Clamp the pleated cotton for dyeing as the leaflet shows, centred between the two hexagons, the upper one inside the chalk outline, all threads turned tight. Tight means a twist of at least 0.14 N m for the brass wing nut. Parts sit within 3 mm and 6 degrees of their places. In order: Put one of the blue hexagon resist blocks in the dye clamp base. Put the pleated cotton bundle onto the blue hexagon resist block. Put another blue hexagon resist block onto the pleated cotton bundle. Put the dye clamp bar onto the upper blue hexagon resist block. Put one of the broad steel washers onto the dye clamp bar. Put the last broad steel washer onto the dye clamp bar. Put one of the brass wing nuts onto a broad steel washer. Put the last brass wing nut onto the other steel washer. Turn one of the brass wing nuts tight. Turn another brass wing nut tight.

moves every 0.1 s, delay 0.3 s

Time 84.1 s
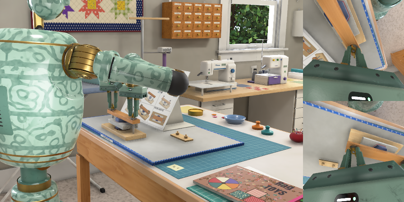C511 R483591639500600500425500567015e523544580 L457591681500600500406500535016e389532706

R501501500499555500500 L501499500500555500500
R501501499499555500500 L501499500500556500500
R501501499500556500500 L501499500501556500500
R501501499500556500500 L500499500501555500500
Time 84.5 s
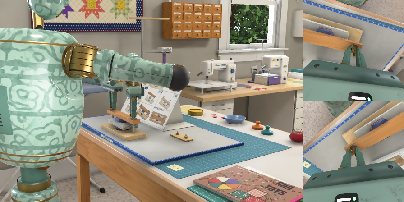C511 R483591639500600500500500600015e524539580 L457591681500600500464500593016e389526706

R501501499499555500500 L500499500500555501500e501494499
R501501499499555500500 L500499499500556501500
R501501499499556500500e501496500 L500499499501556500500
R500501498499556500500 L500499499500556500500
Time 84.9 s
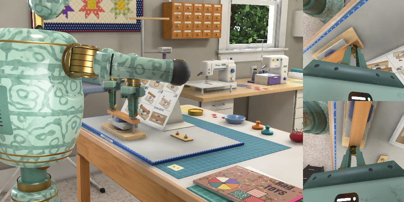C511 R483591639500600501574500567015e525535580 L457591681500600500545500589016e390522706

R500501498500555500500 L500499500500555501500
R500501498500555500500 L500499500501555501500
R500501498499556501500 L500499499501556500500
R500501498499556501500 L500499499500556500500
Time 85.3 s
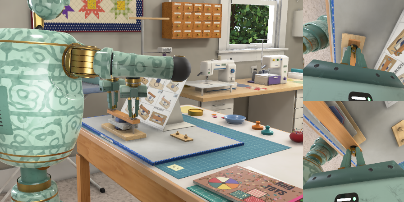C511 R484591639500600500599500490015e525532580 L457591681500600500597500526016e390519705

R500501498500555500500 L500499499500555501500
R499501499500555500500 L500499499501555501500
R499501499500555500500 L500499499501556501500
R499501499500541500500 L500499500500542500500
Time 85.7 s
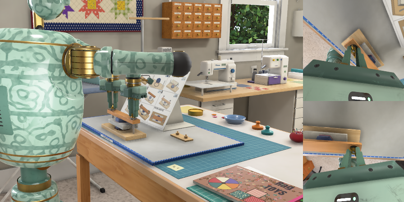C511 R484591639500600500559500419015e525528580 L457591681500600500584499446016e391515704

R499501499500518501500 L500499500500519500500
R499501499500504501500
hold
R499501499500499500539 L500499500500499500538
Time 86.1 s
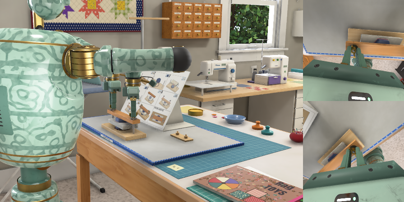C511 R484591639500600500496500400015e525525581 L457591681500600500531500405016e391513704

hold
L500500499500500500500
R499499500500500500500
hold
